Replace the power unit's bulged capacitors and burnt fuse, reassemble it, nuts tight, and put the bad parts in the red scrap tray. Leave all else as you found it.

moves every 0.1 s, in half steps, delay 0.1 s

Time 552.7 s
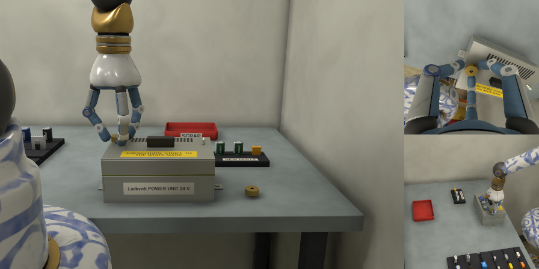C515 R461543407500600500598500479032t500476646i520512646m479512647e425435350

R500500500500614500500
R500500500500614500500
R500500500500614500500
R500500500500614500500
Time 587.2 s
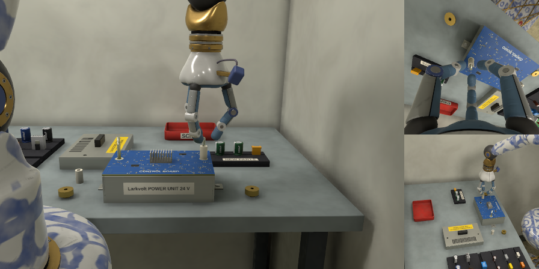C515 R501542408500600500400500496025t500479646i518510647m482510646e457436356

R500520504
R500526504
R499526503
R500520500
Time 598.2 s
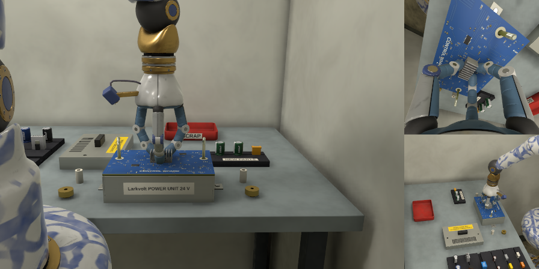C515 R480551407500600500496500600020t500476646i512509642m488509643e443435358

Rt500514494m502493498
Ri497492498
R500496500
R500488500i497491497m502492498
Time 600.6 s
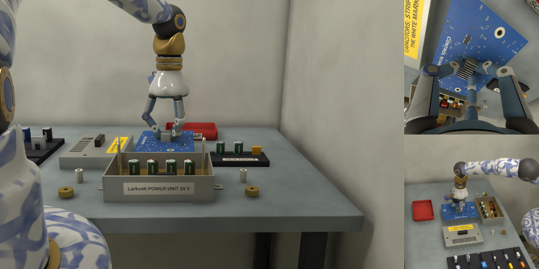C515 R481556449500600499600500504020t500475646i512508644m487508643e434464390

R502534499
R499518498
hold
hold
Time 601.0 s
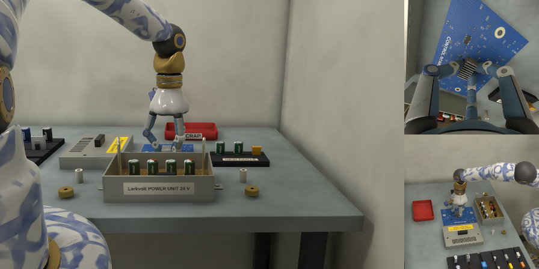C515 R481564449500600500600500504020t500475646i512508644m487508643e434468392

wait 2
R500502500
R500506500
R500498500
Rt500517493i502491498m498492499
hold
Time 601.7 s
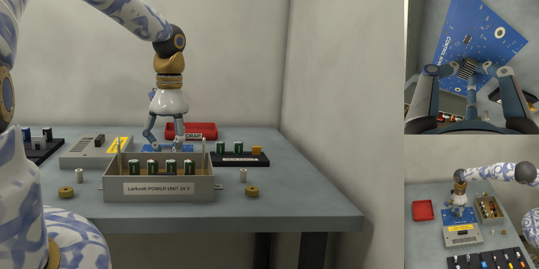C515 R481564449500600500600500504020t500475646i512508643m487508643e434467392

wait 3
Rt500513495i501493499m500496499
Rt500504499i500498500m500498500
Rt500499500i501500500m499500500
Rt500499500i501500500m498500500
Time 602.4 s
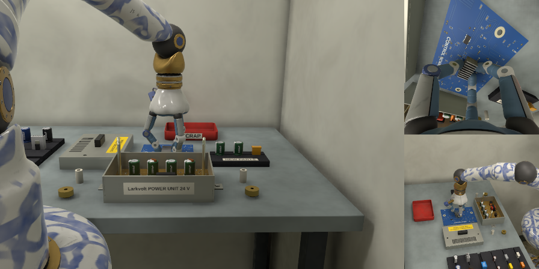C515 R481564449500600500600500504021t500475646i512508643m488509643e434467392

R500500500t500499500i502501500m497500500
Rt500498499i503501500m497501500
Rt500495500i509504501m492504501
Rt500494500i511505502m489505502
Rt500497500i510505502m491505502
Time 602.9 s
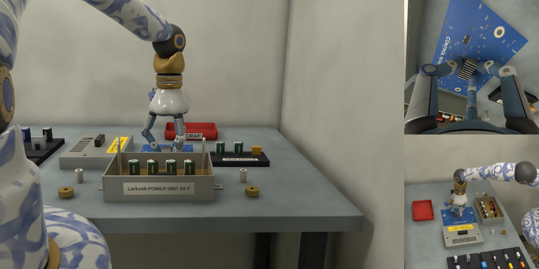C515 R481564449500600500600500504029t500471646i516510644m484510644e434467392

Rt500501500i506503502m494503502
Rt500502500i504502501
Rt500501500m498501501
R500498500
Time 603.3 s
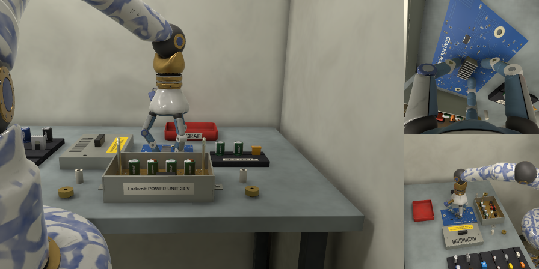C515 R481564449500600500600500504044t500469647i526515646m475515646e434467392

R500488500
R501474497500496500500
R506458485500472500500
R510448469499444498500
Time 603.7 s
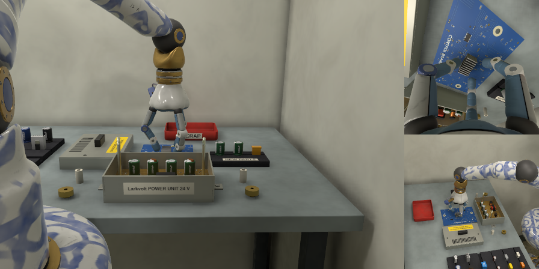C515 R482560448500600500600500508045t500469646i527516646m474515646e434466391

R516450454498432497500
R520460441497428495500
R523468434497426495500
R524476432496428497500e514450451
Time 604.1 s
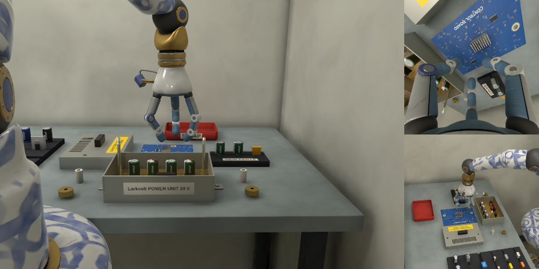C515 R485550438504600500582497556046t500469646i527516646m474515646e436454382

R524482429495428496500
R524488429495428496500
R523496427494428497500
R524502432493430495500
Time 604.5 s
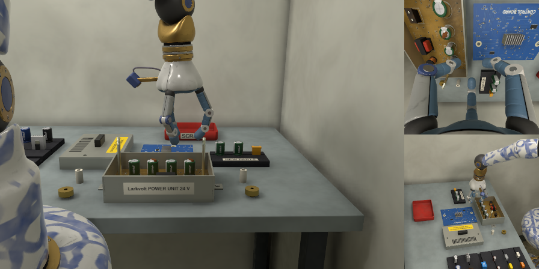C515 R491547422506600501540497591046t500469646i527516646m474515646e441443370

R518512446493440495500
R512520464496454497500
R505516481497476499500
R503504494497492499500
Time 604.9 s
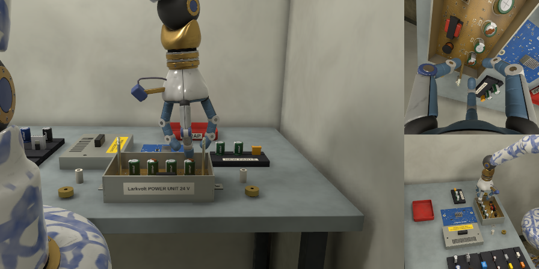C515 R494550412508600501501499600046t500469646i527516646m474515646e446438363

hold
hold
hold
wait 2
R498500501t500505500i496497500m504498500
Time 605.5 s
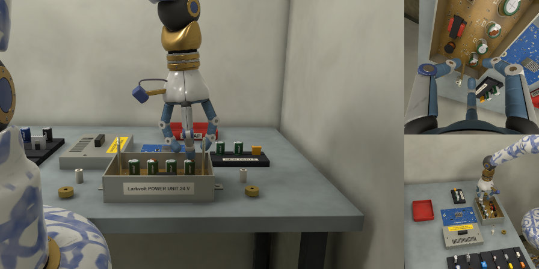C515 R494550411509600500499500600046t500469646i527516646m474515646e446438363

R498502501i492495500
R498504501t500505500i497498500m504497500
R498504501t500505500i496498500m504497500
R498508501t500505500i497498500m504497500
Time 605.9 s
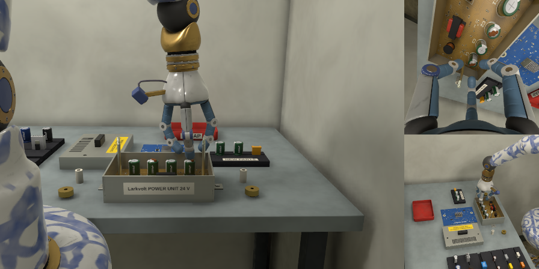C515 R494551412509600500499500600035t500474646i522513646m478513646e446438363

R498516501t500502499i497498499m503499499
R498524501t500506498i492495497m508496497
R501526502t500501500i499500500m501499500
R501520502t500505499i495497498m506496498
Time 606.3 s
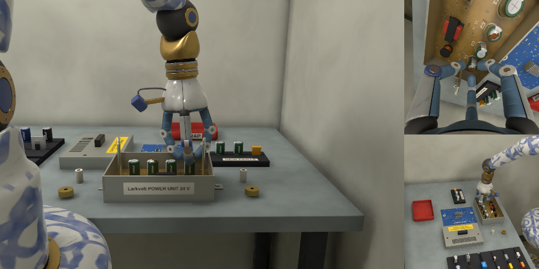C515 R494555412509600500499500600023t500480645i516509645m483510645e446440366

R500514500t500497501i503502501m497501501
R499508498t500498501i503501501m498501501
Rt500497501i503502502m497502502
R500500500
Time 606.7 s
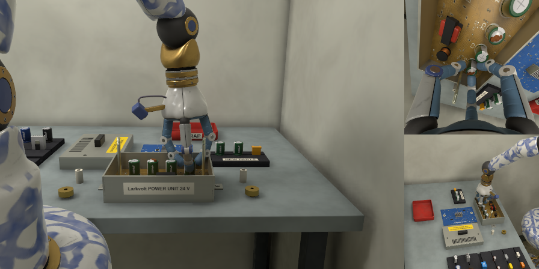C515 R494557412509600500499500600027t500479646i518511646m481511647e447441368

Ri501500501
Rt500502500i499499501m503499500
Rt500505500i496497500m505497500
hold
Rt500505500i495497499m505497499
Rt500499500i495497500m500500499
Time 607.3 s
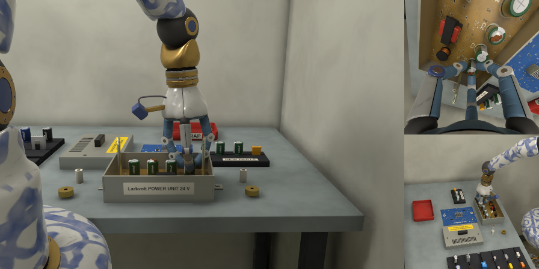C515 R494557412509600500499500600020t500482647i515509647m484509647e447441368

Rt500505498i494496497m508495496
Rt500515492i482489489m520488488
Rt500520490i478487484m525486484
hold
hold
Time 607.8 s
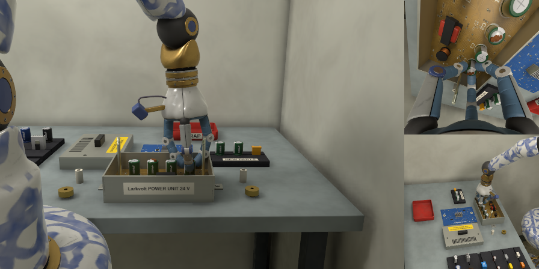C515 R494558412509600500499500600016t500484646i513508646m486508646e447441368

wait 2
R500494500
R500480500
R500462500t500519489i478487484m525485483
R500442500t500521487i475485481m527483480e489480467
R499440503502500499500t500518490i479488486m523486485e489482467
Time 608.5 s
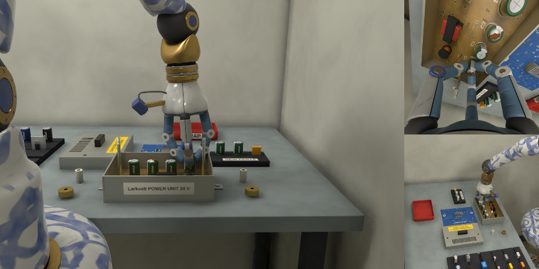C515 R494554412509600500499500600016t500484646i513508646m486508646e446440365

R498454517503500501500t500520489i477486483m526484482e492490482
R495468537504500500500t500518490i478487484m524485483
R491480567507502501500t500517491i479488486m523485485
R490486588510502501500
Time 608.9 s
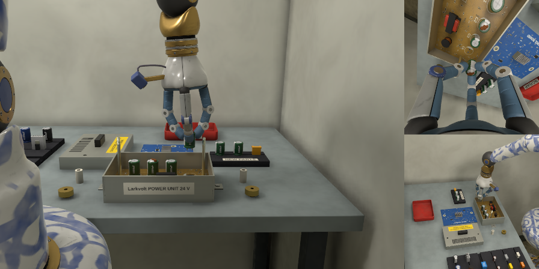C515 R493543416509600502499498600015t500484646i513508646m486508646e444437361

R490490597512500500500t500519490i478487485m524484484
R487494599513500499500t500521488i475485482m527483480
R487496599513502499500t500523486i472484479m530482477
R488498598512502500500t500524485i471483477m531481476
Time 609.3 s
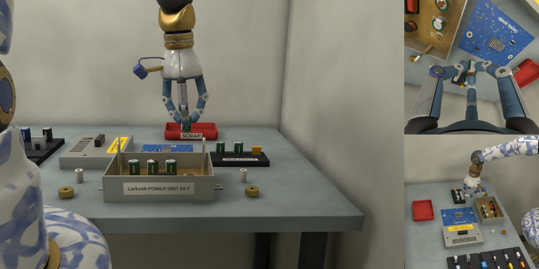C515 R491541437509599510500490600015t500484646i513508646m486508646e444443370

R488500601512502500500
R488502601513502499500
R487504599514500501500e501548547
R488506598514500501500
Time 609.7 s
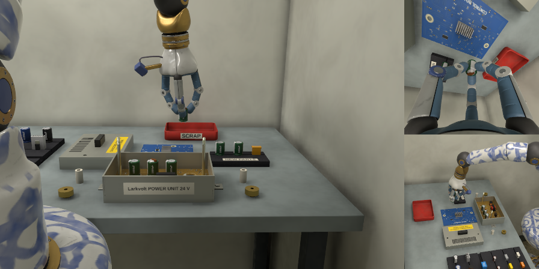C515 R488541459509598517502482598015t500484645i513508646m486508646e445452381

R489508600513502499500
R489510600513502499500
R487514599513500499500
R489518591513500499500
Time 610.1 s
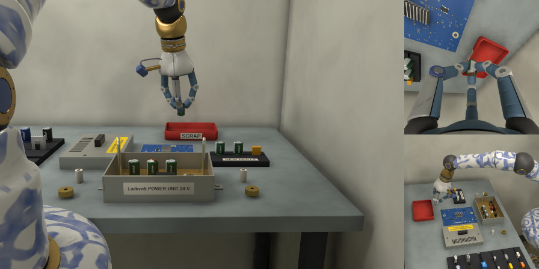C515 R485542481509596525503474597015t500484645i513508646m486508646e447466392

R493524570512502500500
R496524546510502501500
R498514522m530480476
R499504507t500522487i473485480m527481479
